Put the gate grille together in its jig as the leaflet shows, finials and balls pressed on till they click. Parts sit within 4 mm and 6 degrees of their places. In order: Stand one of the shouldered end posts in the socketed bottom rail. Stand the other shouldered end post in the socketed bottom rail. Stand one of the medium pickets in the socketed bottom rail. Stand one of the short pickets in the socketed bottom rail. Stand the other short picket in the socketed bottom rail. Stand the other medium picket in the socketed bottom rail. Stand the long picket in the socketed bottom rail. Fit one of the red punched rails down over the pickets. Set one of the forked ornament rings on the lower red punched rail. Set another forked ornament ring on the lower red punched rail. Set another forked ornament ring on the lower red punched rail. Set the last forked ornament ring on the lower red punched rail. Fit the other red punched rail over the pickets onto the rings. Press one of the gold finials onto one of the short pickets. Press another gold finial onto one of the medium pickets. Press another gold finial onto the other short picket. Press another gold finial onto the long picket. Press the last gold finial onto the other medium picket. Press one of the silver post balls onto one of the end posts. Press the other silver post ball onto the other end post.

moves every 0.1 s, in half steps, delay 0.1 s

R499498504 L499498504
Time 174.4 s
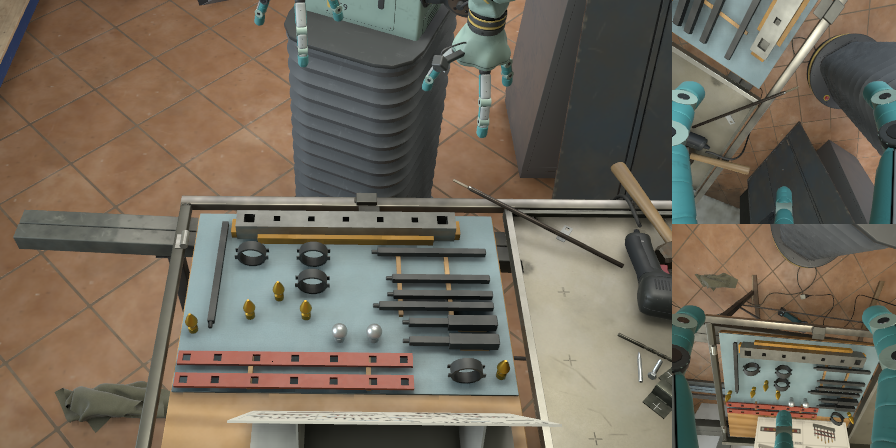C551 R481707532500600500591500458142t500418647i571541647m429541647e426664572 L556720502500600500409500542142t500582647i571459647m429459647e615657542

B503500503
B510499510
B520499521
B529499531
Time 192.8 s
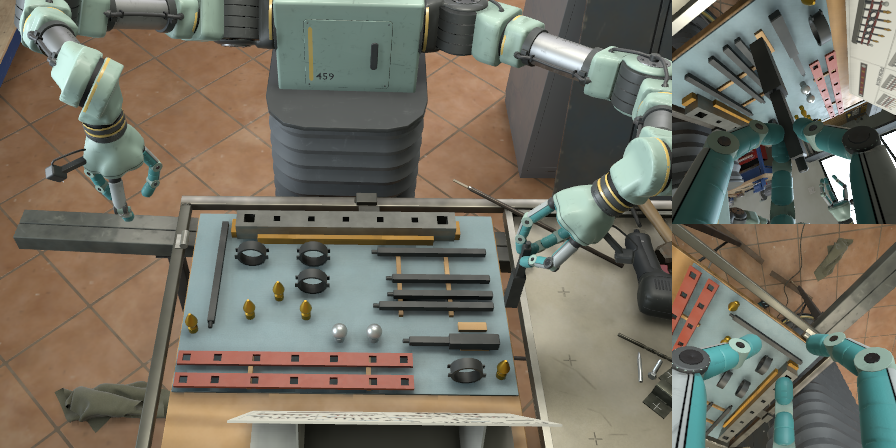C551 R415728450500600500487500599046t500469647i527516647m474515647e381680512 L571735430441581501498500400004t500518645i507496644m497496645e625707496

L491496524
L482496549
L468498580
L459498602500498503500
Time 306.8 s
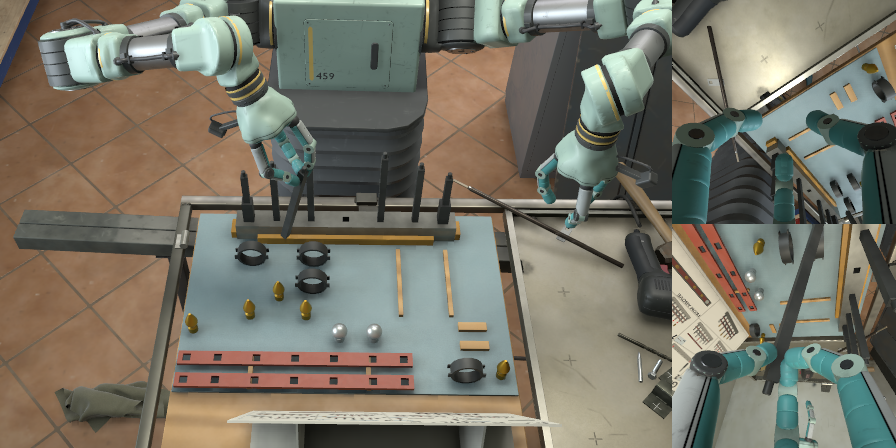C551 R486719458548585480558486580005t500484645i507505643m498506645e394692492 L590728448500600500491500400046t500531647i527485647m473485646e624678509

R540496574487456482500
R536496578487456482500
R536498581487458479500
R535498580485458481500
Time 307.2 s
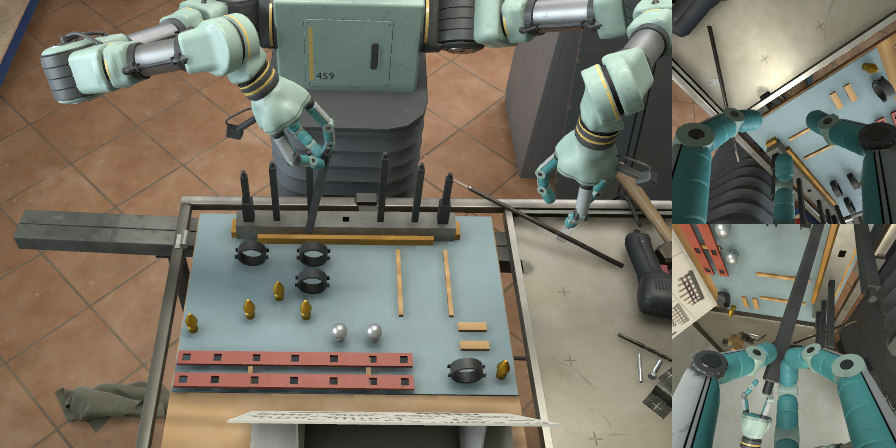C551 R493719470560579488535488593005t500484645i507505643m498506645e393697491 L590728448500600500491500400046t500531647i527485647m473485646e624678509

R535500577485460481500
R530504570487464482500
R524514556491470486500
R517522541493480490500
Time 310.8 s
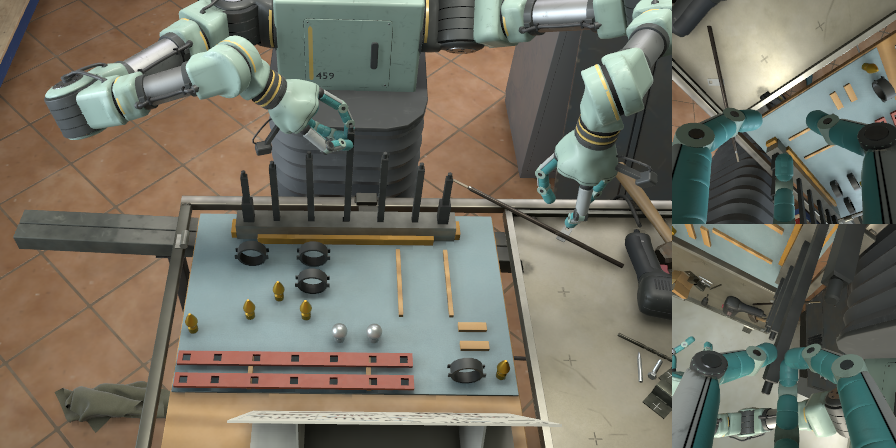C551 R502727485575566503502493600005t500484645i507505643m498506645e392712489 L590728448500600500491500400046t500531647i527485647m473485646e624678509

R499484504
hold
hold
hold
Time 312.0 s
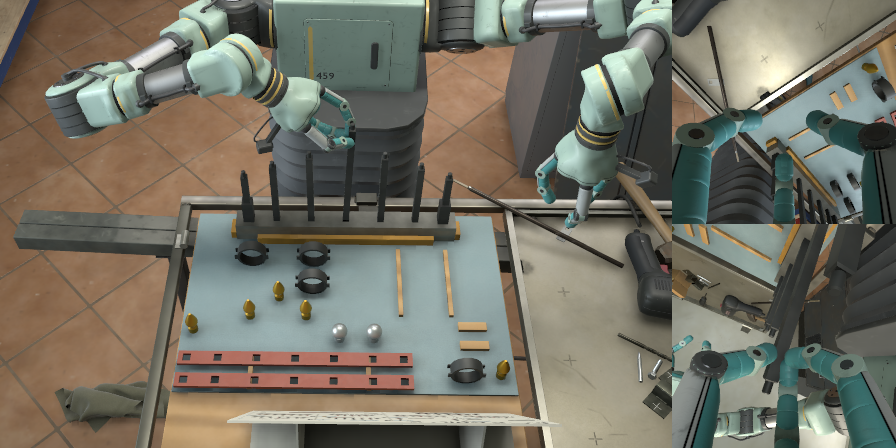C551 R502727486575566504501493600005t500484645i507505643m498506645e392712489 L590728448500600500491500400046t500531647i527485647m473485646e624677509

R497508503e500510500
R499506501e500506500
Re500502500
hold
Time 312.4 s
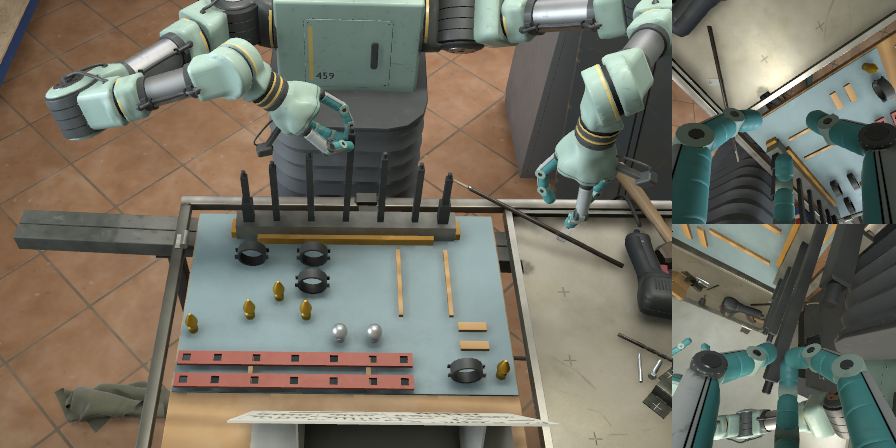C551 R502729486575566504501493600005t500484645i507505643m498506645e392713489 L590728448500600500491500400046t500531647i527485647m473485646e624678509

hold
hold
R496500502500500497500
R493506502
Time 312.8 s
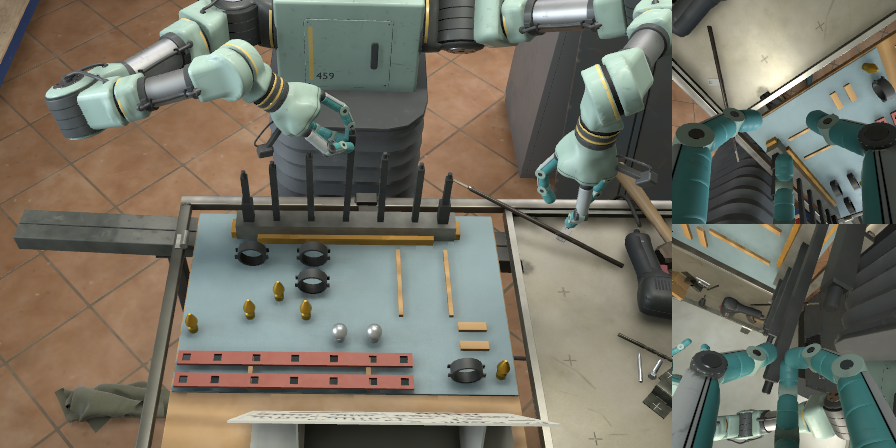C551 R502729485575566504501493600005t500484645i507505643m498506645e391713489 L590728448500600500491500400046t500531647i527485647m473485646e624678509

R490514499501500496500
R489520500501500496500
R490524499
R493526502501500496500
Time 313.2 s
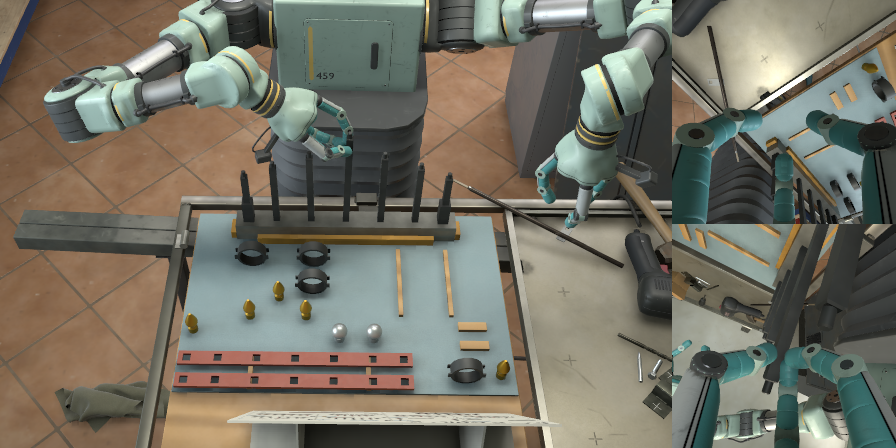C551 R501732485577564504501492600005t500484645i507505643m498506645e389716491 L590728448500600500491500400046t500531647i527485647m473485646e624678509

R496524502
R497520503t500520489i481488485m521484481
R500512503t500507497i493496496m508494495
Rt500499500i501500500m499500500
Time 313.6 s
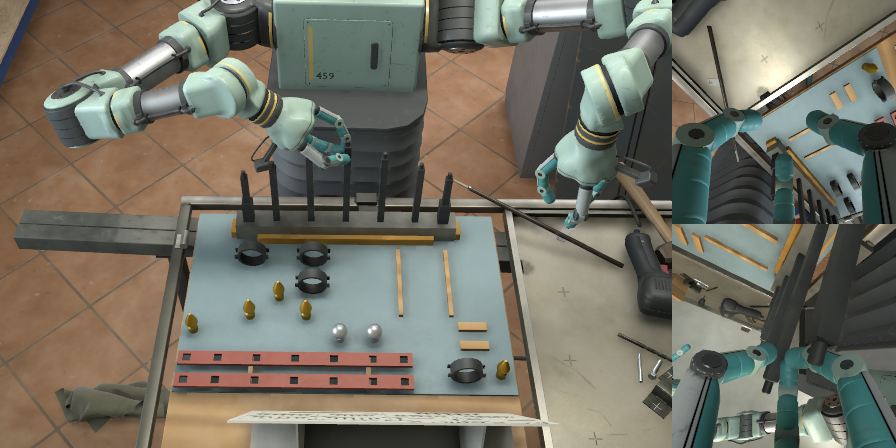C551 R500736485578563505501491600006t500484645i508505643m498506645e388719491 L590728448500600500491500400046t500531647i527485647m473485646e624678509

Rt500498500i502501500m498501500
Rt500497500i502502500m497501500
R497498503t500496500i503503500m497501500
Rt500489500i509506502m482507500
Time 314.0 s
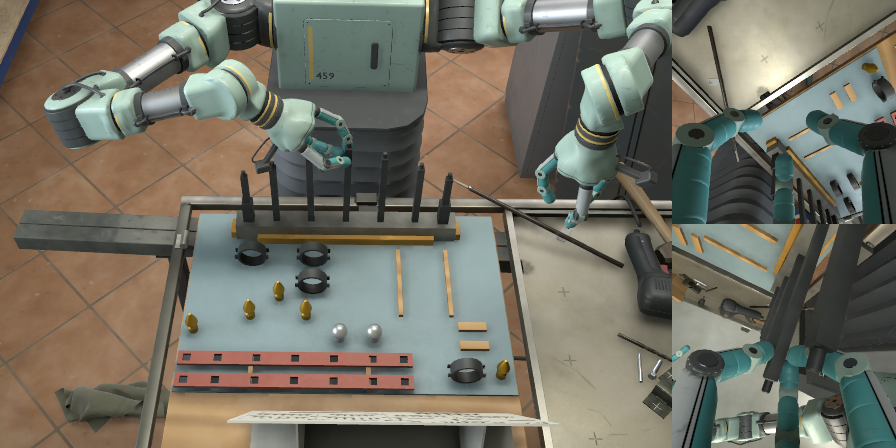C551 R500736485578563505501491600012t500480646i511507644m495508646e388720491 L590728448500600500491500400046t500531647i527485647m473485646e624678509

Ri510506502m481506500
Rt500495501i509505503m485505501
Rt500501501i506503502m493502501
Ri504501501m498500501
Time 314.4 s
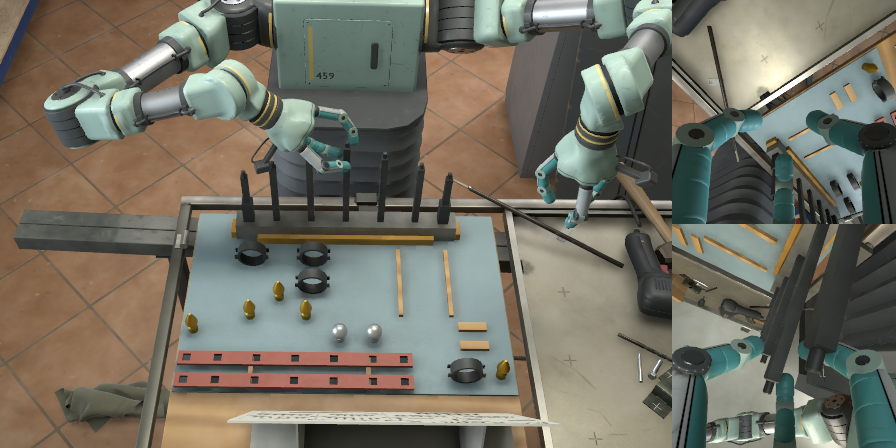C551 R500736485578563505501491600036t500472647i521513646m478514646e388720491 L590728448500600500491500400046t500531647i527485647m473485646e624678509

R499498504
R499498507
hold
hold
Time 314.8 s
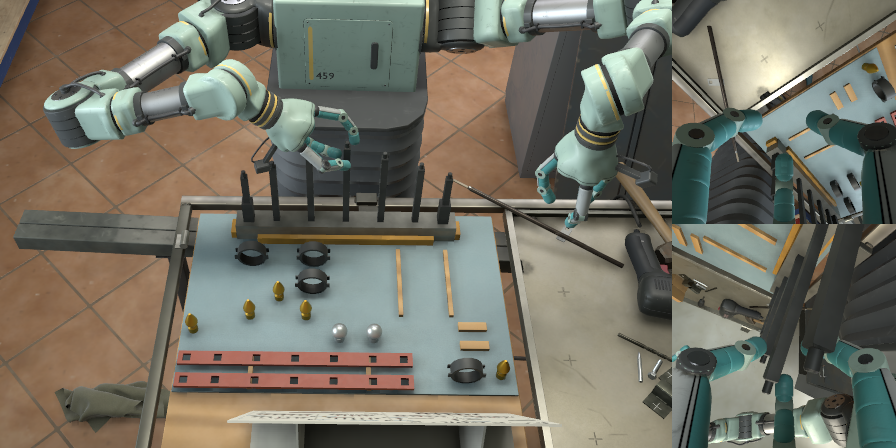C551 R500736485577563505501491600037t500474647i523513647m477513647e388720492 L590728448500600500491500400046t500531647i527485647m473485646e624678509

hold
hold
R500484503 L480508489t500498500i496502499m503501500
R499470501 L460522476500498500500t500490497i486507495m512507496
R497444500 L434542460t500497499i496502498m503502499
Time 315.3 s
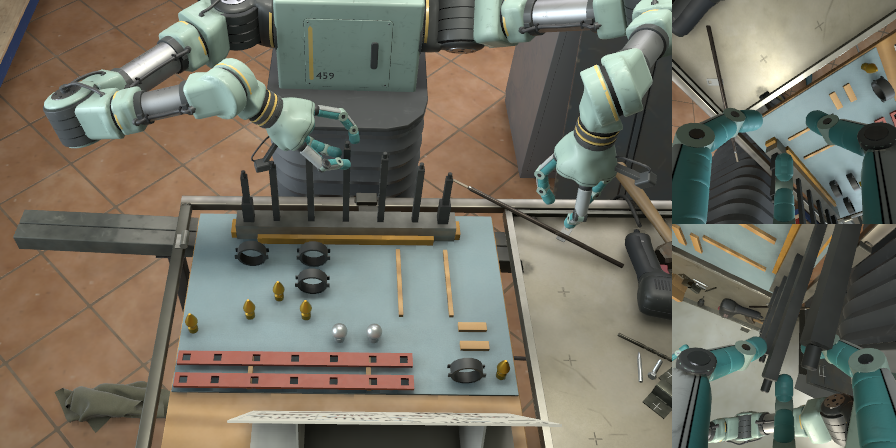C551 R500735485577563505501491600037t500474647i523513647m477513647e388719491 L588729446500600500491500400039t500528646i523487646m476486646e623678507

R493430496500500503500t500499500 L416554446t500489497i487507495m513507495
R482434481499500507500 L403562439500498500500t500502501i505497502m496498502e434518416
R471454464499498513500 L398566434497496500500t500502502e424522412
R453490442499498518500 L395568434
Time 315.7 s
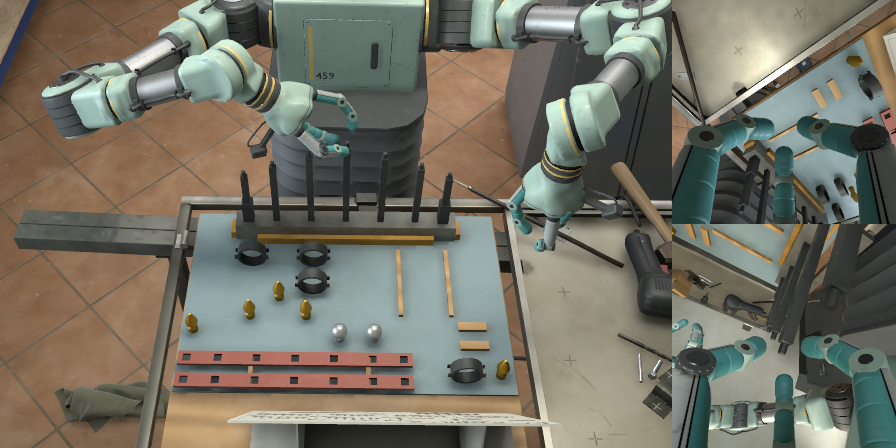C551 R498725483575566504501492600037t500473647i523513647m477513647e389712491 L574739437500600501493501400031t500525646i520488645m480489645e614680495

R438522423498498526500 L395568434499496501500
R428546410498500528500 L395568434t500501500
R425556405497500530500 L396568432499496501500
R422560405495500531500 L396568432
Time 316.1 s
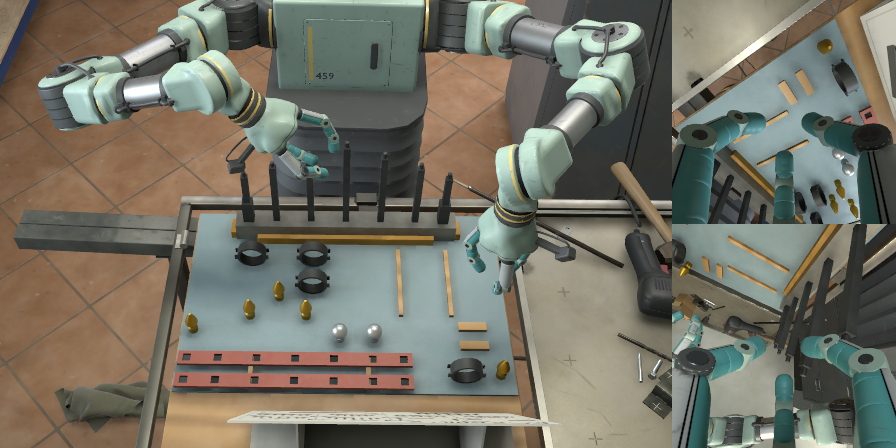C551 R488731469565575505501493600038t500473647i523513647m477513647e388710492 L557750425500600501495501400038t500527647i523486646m477487646e600686482

R422562405497500533500 L398568434497496500500
R424562403497500533500 L396568435
R425562405497500533500 L398568437499496499500
R426562403497498533500 L399568435
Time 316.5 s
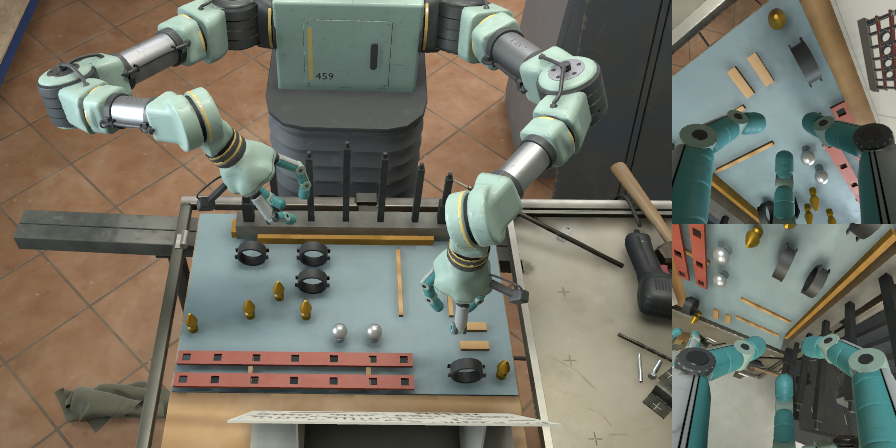C551 R475741453552586504502494600038t500473647i523513647m477513647e389708491 L540762414500600500497500400038t500527647i523486646m477487646e582694471

R426562403497498533500 L403564436
R425560402497498533500 L415556445499498501500
R425560402497500533500 L431546457
R425562405497500533500 L455528474497498500500
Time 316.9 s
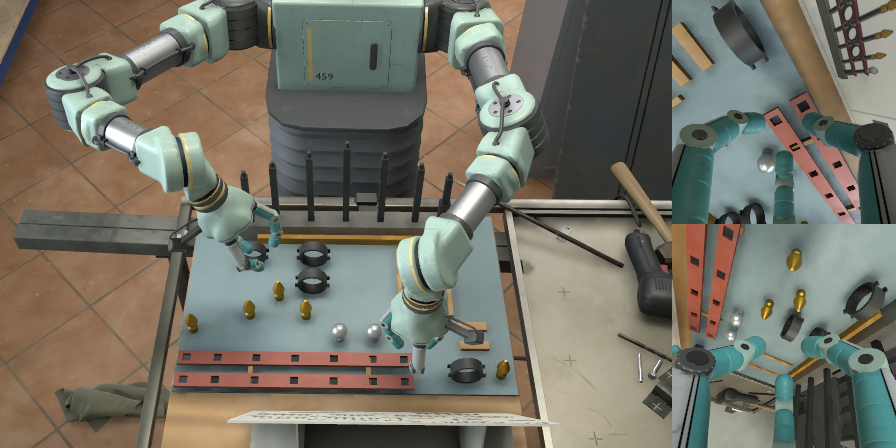C551 R462752437536593503502496600038t500473647i523513647m477513647e395706488 L526771404500600501498501400038t500527647i523486646m477487646e561704465

R428562405494500533500 L477514489497498500500
R428562405494500533500 L496502499
R428560405494498533500
R428560405497498533500
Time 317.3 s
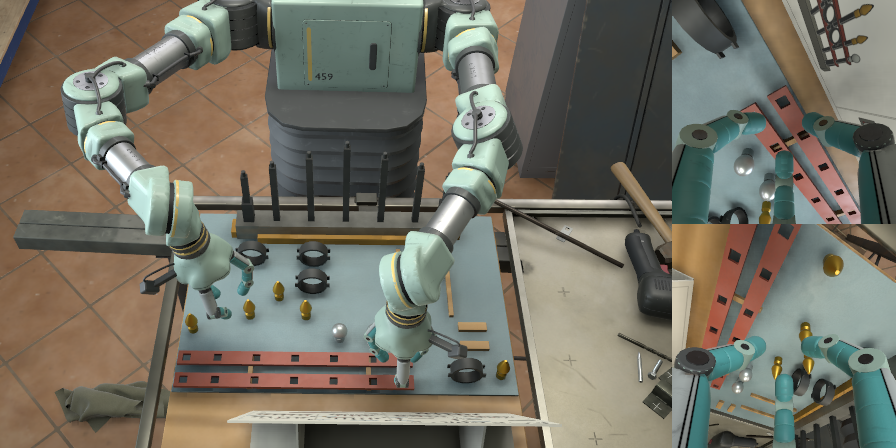C551 R450763421519598502502498600038t500473647i523513647m477513647e403706482 L522773402500600500499500400038t500527647i523486646m477487646e556707465

R431560407497498533500 L503498506
R440552418498500528500
R450542434496500524500
R469526460
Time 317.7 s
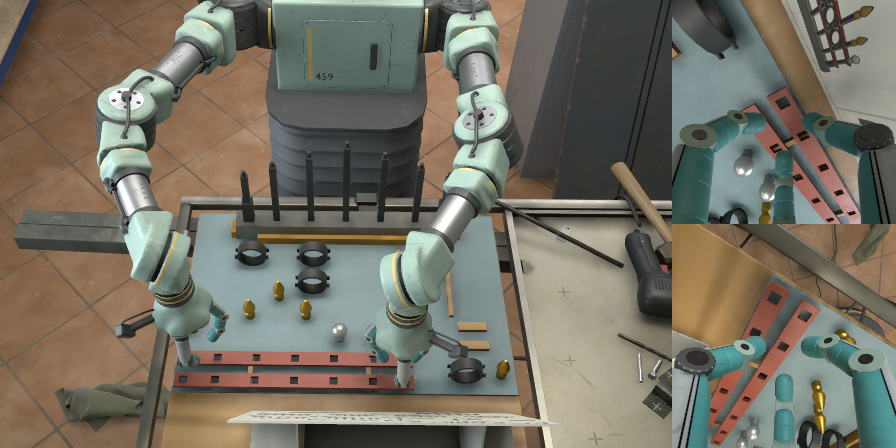C551 R438772407504600502501498600038t500473647i523513647m477513647e417709475 L523774402500600500499500400038t500527647i523486646m477487646e557707465

hold
hold
hold
hold
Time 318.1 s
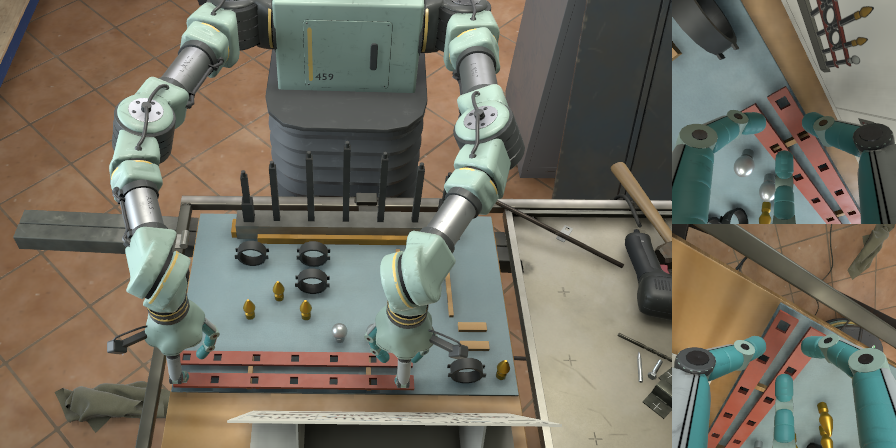C551 R436773404500600500501500600038t500473647i523513647m477513647e421710473 L523773402500600500499500400038t500527647i523486646m477487646e557707465

R502498504
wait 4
R503496508
L502498507
hold
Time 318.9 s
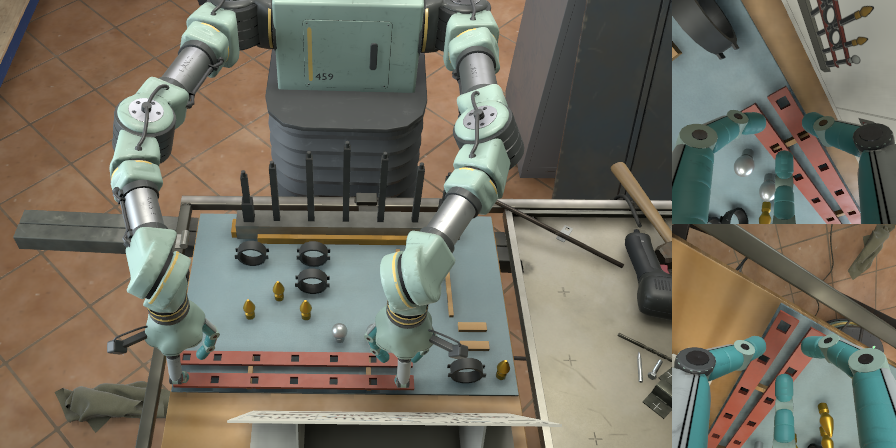C551 R436774404500600500501500600038t500473647i523513647m477513647e420710473 L523773402500600500499500400038t500527647i523486646m477487646e557707465

hold
hold
R502512504 L502510507
R500528506 L502524507
R500542506 L502540507
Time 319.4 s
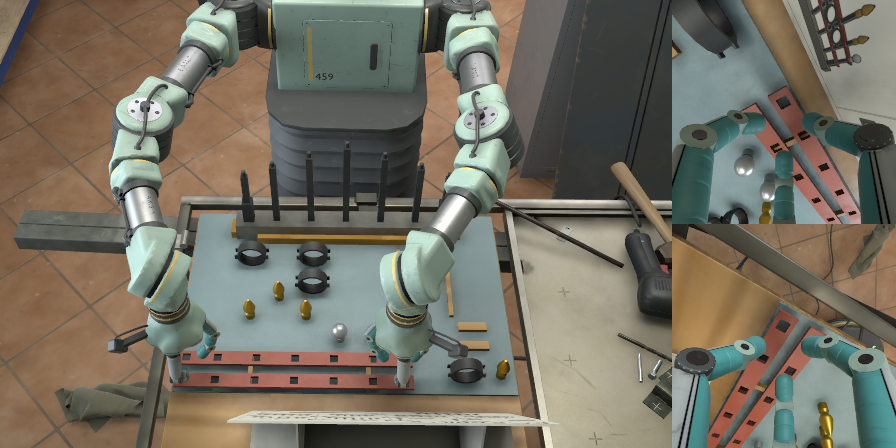C551 R436774404500600500501500600038t500473647i523513647m477513647e420711473 L522774402500600500499500400038t500527647i523486646m477487646e557707465

R500546506 L503546506
R500544506 L503542506
R500538506 L503536506
R502528507 L502530507
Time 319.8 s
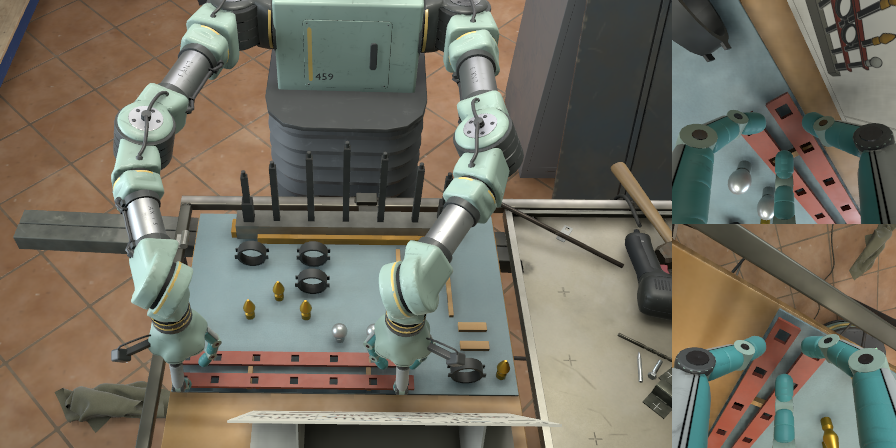C551 R436782404500600500501500600038t500473647i523513647m477513647e420716473 L523782403500600500499500400038t500527647i523486646m477487646e557712464

R503522506 L503522506
R503514506 L502514507
hold
Ri501501500m499501500 Li500500501
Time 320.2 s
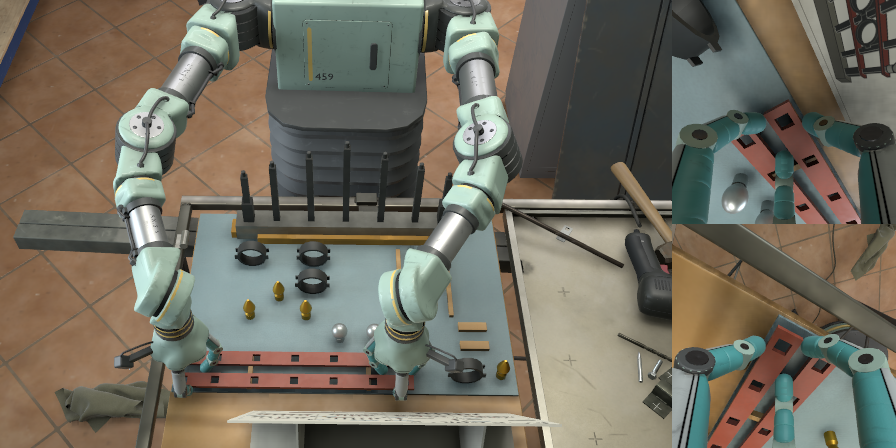C551 R436786404500600500501500600037t500472647i523513647m477513647e420718473 L523785403500600500499500400038t500527647i523487646m477487646e557714464

Ri496499500m504498500 Li497501501m503501500
Ri496498500 Lm504502500
Rm504498500 Li495502500
Ri499500500m505498500 Li495502500m504502500
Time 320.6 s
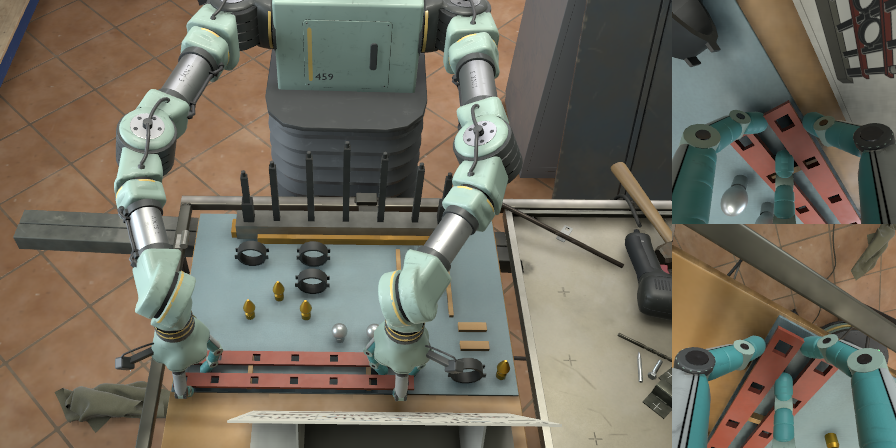C551 R436786404500600500501500600034t500472647i521512647m480512647e420718473 L523786403500600500499500400035t500528647i522488647m479488646e557714464

Rm505497500 L502498504i495502500m504502500
Li500500499m504502500
Rm505496500 Lm504503500
Rm505496500 Lm504503500
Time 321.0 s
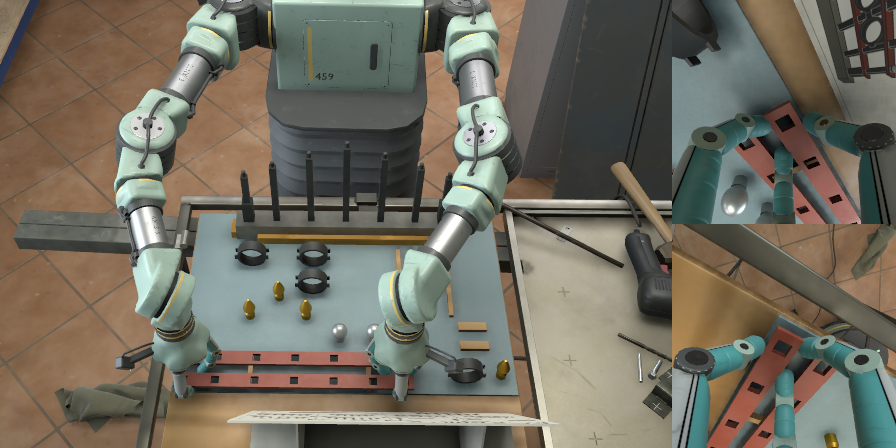C551 R436786404500600500501500600032t500472647i520511647m483511647e420718473 L522786403500600500499500400031t500528647i518489647m482489647e557714464

Rm506496499 Li501500500m505504500
Rm507495499 Lm505504500
Rm507494499 Li501500501m506505499
Rm507494499 Lm507505499
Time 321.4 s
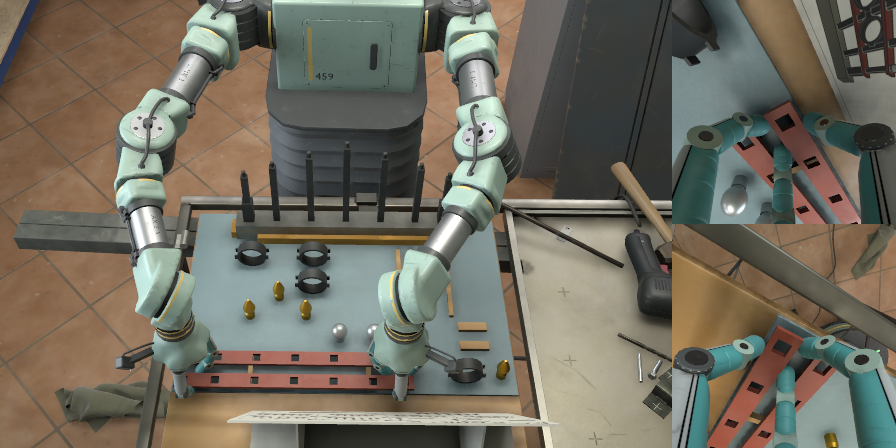C551 R436786404500600500501500600029t500472647i520511647m487510648e420718473 L522786403500600500499500400030t500528647i520488646m485490648e557714464

Rm507493498 Lm507506498
Rm508493498 Lm507506499
Rt500508497i493496497m510492493
Rt500514495i485492493m516488488 Lt500493498i492504497m508507495
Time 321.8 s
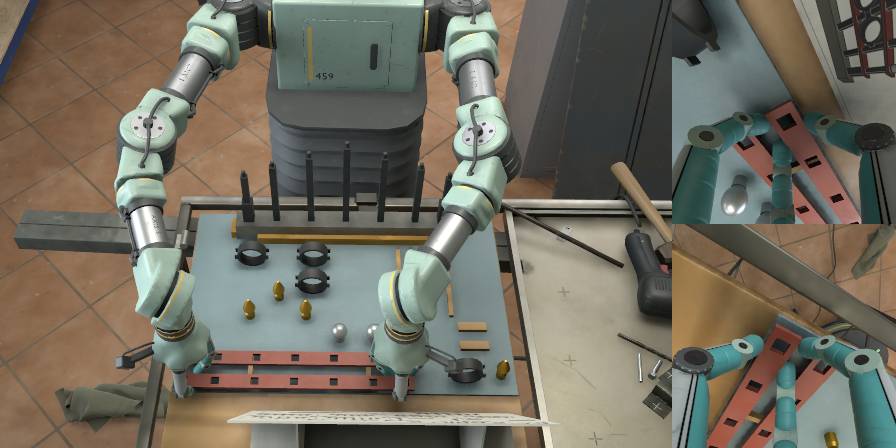C551 R437786404501600500501500600028t500471647i520511647m491508649e420718473 L522786403500600500499500400028t500529647i520488647m489491649e557714464

Rt500519493i481489490m520485484 Lt500486495i485508493m514511489
Rt500518493i486492492 Lt500482493i480511489m520514484
Rt500518493i493493496m512485490 Li486509492m516514487
Ri494493496 Li490508494m514514489
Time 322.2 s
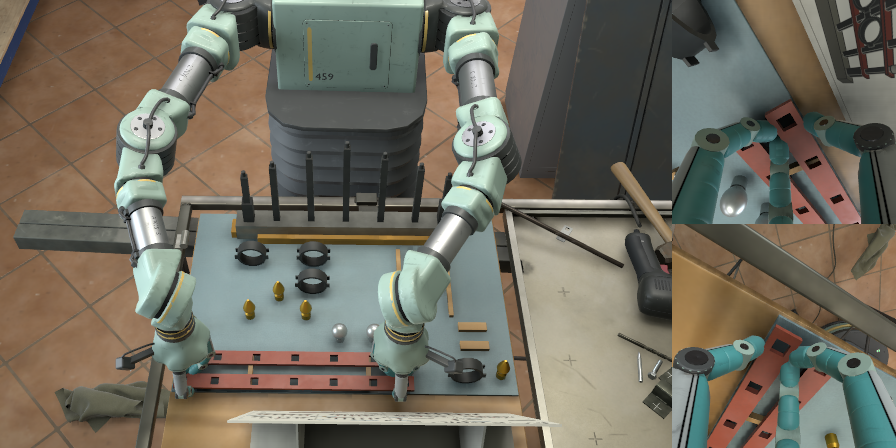C551 R437786404500600500501500600016t500472647i510508642m498507645e420718473 L522786403500600500499500400016t500528647i509492643m497492644e557714464

Ri491493495m513486489 L503496506
hold
hold
R500486506 L503486506
R500472506 L503472506
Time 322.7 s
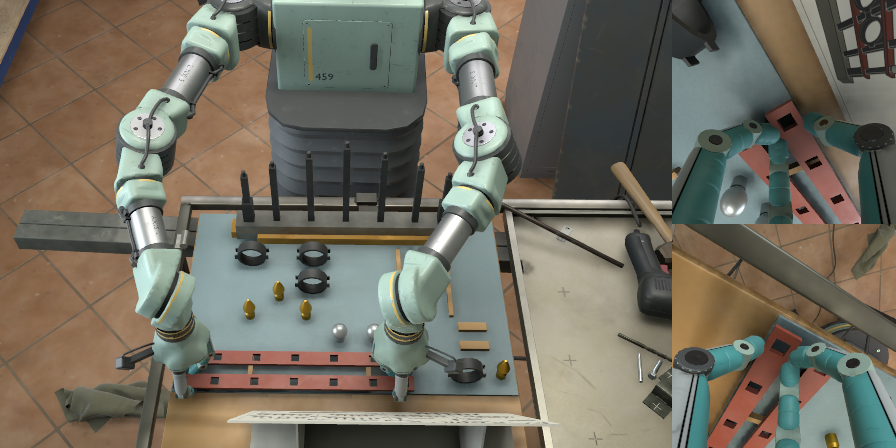C551 R436786404500600500501500600016t500472647i510508643m498507645e420718473 L522786403500600500499500400016t500528647i509492643m497492645e557714464

R500446506 L503446506500500503500
R502422507499500499500 L504424507
R502404516 L506406517
R505396527500500497500 L508396527
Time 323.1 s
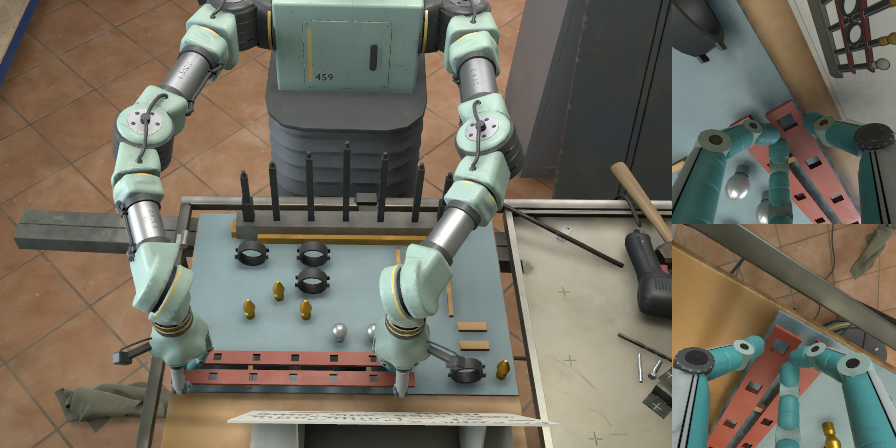C551 R436779404501600500502500600016t500472647i510508643m498507645e419712474 L523778402499600500499500400016t500528647i509492643m497493645e559708465

R511400549 L514400549500500503500
R518406569500500497500 L520406569
R524416588 L527416588
R527420600 L528422601500500503500
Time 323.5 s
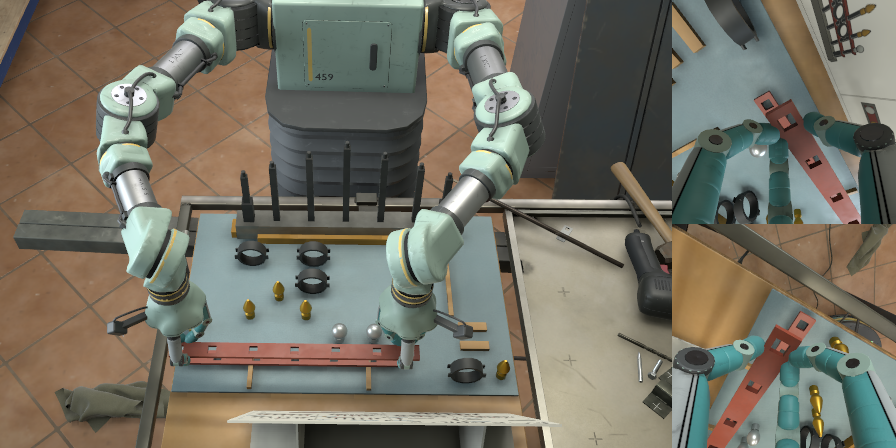C551 R438764411502600500502500600016t500472647i510508643m498507645e410702479 L524763409498600500499500400016t500528647i509492643m497493645e570696468

R530424605500500497500 L531424607
R529426607 L530426608
R529426607 L531426607501500501500
R529426607 L530428608503500503500
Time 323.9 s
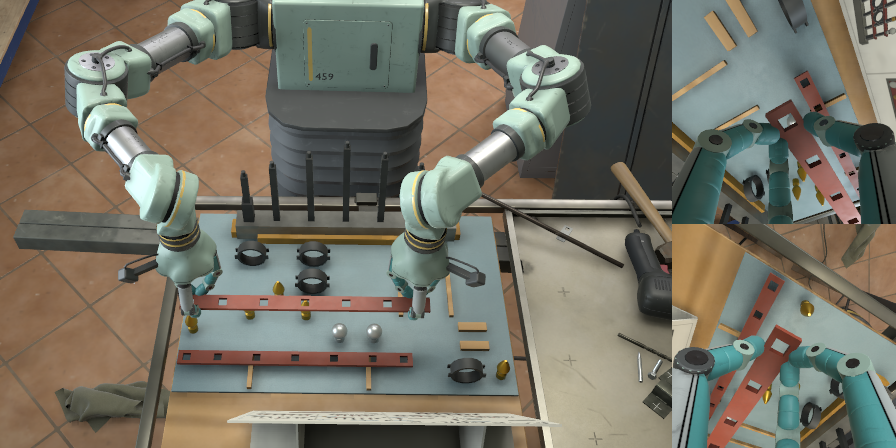C551 R443752427503600499501501600016t500472647i510508643m498507645e400694487 L529752425497600499499499400016t500528647i509492643m497493645e585686475

R529426607501500499500 L530428608
R529426607503500497500 L530428608
R530426605 L530428608501500501500
R529428607501500496500 L530426608
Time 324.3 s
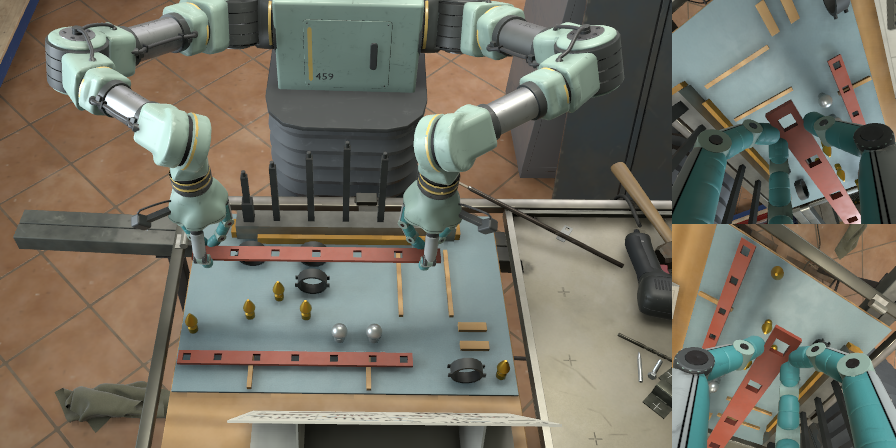C551 R447741443504600500502500600016t500472647i510508643m498507645e394688494 L533741442496600500499500400016t500528647i509492643m497493645e596679483

R529428607 L531426607501500501500
R529428607 L531428607
R529430607 L530430605503500503500
R529434604501498499500 L529436604
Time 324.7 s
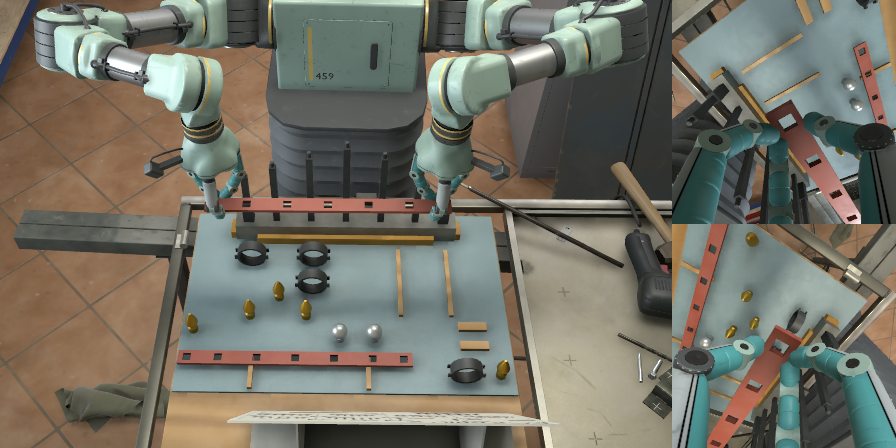C551 R452730459505600499502501600016t500472647i510508643m498507645e391683499 L538730458495600499499499400016t500528647i509492643m497493645e605673493

R526448601 L527450602502500504500e544478555
R524464597500500497500 L526466598e541486550
R521484591500500497500 L521484591
R519496584 L519496584
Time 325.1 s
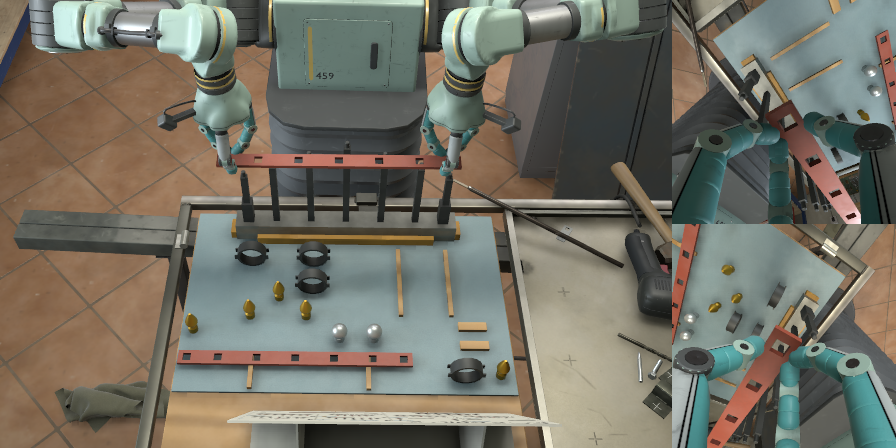C551 R456723475506600499501501600016t500472647i510508643m498507645e389680503 L542722474493600499499499400016t500528647i509492643m497493645e612670501

R516504573 L516504573501500501500
R513506559503500497500 L513506559
R507504539 L510504539
R504500523
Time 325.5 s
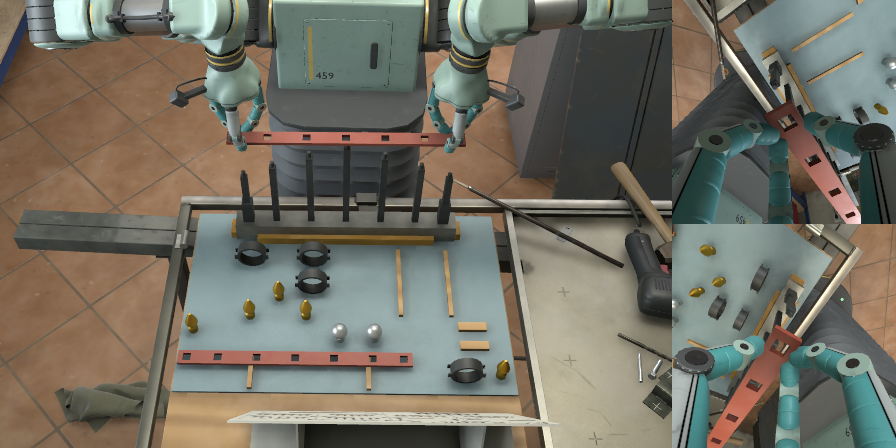C551 R458723486507600499501500600016t500472647i510508643m498507645e388680504 L545723485492600500499500400016t500528647i509492643m498493645e617672505

hold
hold
hold
R500502503497500500500 L500502503
R500506503 L500506503497500500500
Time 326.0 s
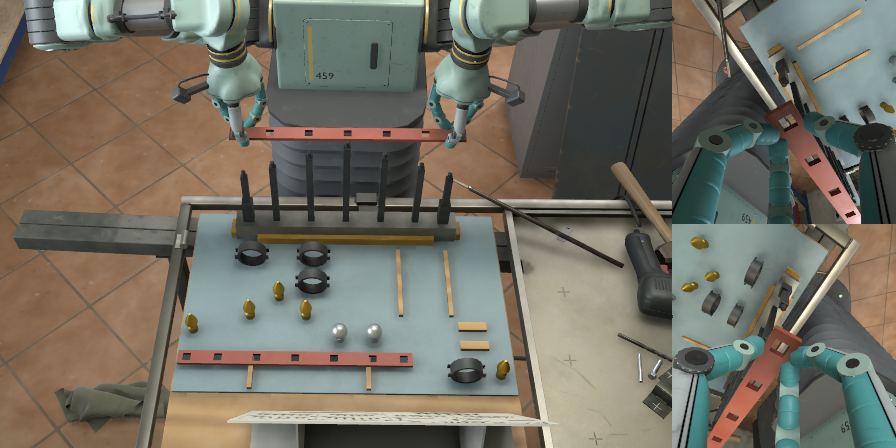C551 R459724487508600500502500600016t500472647i510508643m498507645e388681504 L545723486492600500499500400016t500528647i509492643m497493645e617672505

R500512503 L500512503
R499514501497500500500 L499514501496500502500
R499520501497500500500 L499518501
R499522501 L499522501497500500500
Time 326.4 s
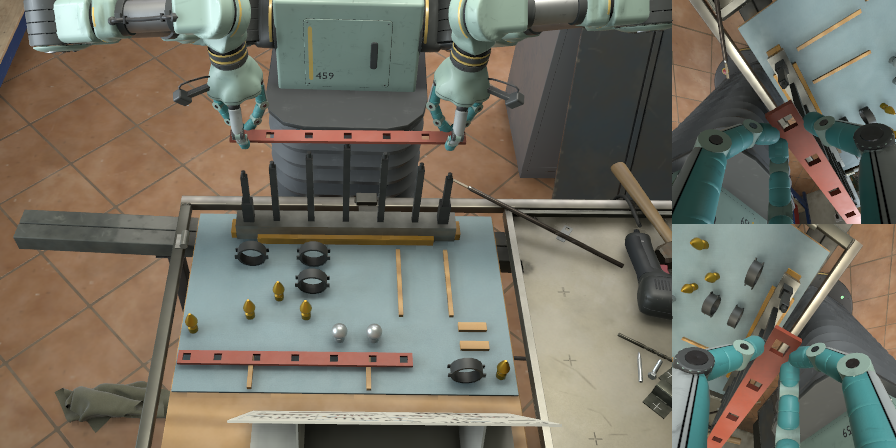C551 R459726487508600499502501600016t500472647i510508643m498507645e387682504 L545726486492600499499498400016t500528647i509492643m498493645e618673505

R500524503 L500524503
R500524503 L500524503
R500526503 L500526503
R500528503 L502530504
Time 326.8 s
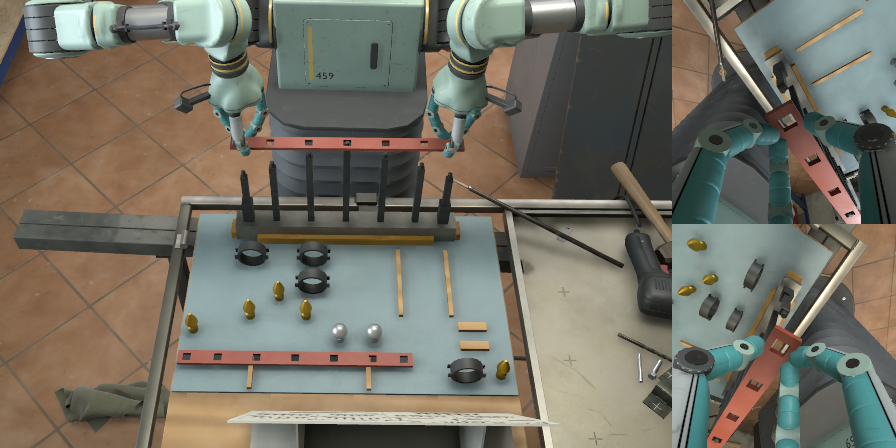C551 R459730487508600498502502600016t500472647i510508643m498507645e387685503 L545730486492600498499498400016t500528647i509492643m498493645e618675503

R500528503 L500528503
R500528503 L500528503
R500528503 L500526503
R499528504 L500528503
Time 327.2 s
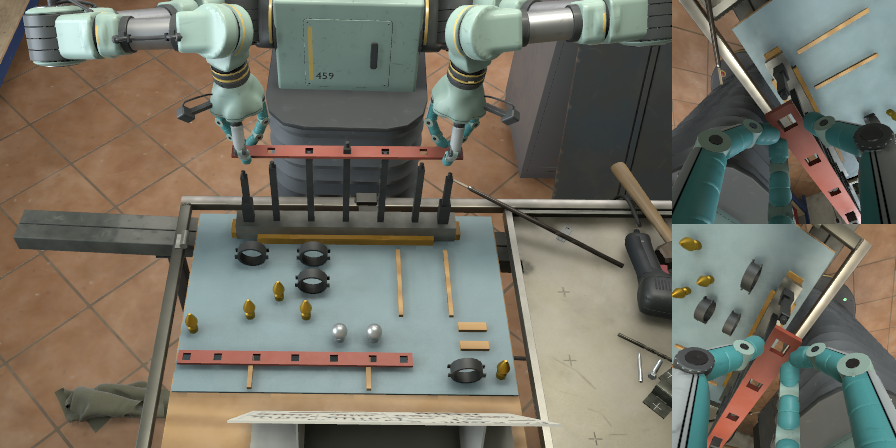C551 R459735487508600498502502600016t500472647i510508643m498507645e386687502 L545735486492600498499498400016t500528647i509492643m498493645e619677502

R499528504 L500528503
R499528504 L500528503
R500528503 L500526503
R500526503 L500526503
